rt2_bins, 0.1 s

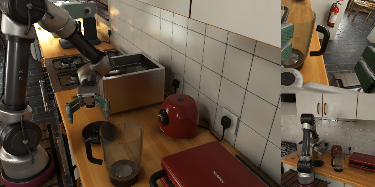R 492 -166 197, -28 -93 -24, -96 29 -3, 112. Camera 370 -898 676, 35 81 -47, 91 -40 -1

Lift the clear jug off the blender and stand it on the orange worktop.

1 128 128 128 128 128 128 0
